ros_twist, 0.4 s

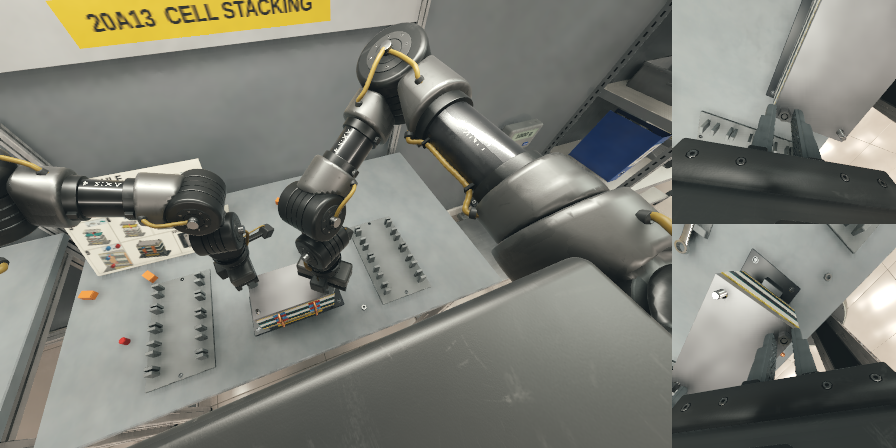R 340 -83 1022, 0 0 -100, -65 -76 0, 20. L 426 87 1022, 1 -1 -100, -99 -16 -1, 20. Base. Camera 119 -25 1599, 55 -21 -81, -35 -94 0

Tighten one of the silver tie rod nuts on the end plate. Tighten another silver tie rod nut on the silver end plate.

right_twist: {linear: {x: 0.000, y: 0.001, z: 0.001}, angular: {x: 0.00, y: 0.00, z: 1.28}}
right_gripper: {position: 0.020}
left_twist: {linear: {x: -0.001, y: 0.000, z: -0.002}, angular: {x: -0.01, y: 0.00, z: 1.29}}
left_gripper: {position: 0.020}
cmd_vel: {linear: {x: 0.000, y: 0.000}, angular: {z: 0.000}}
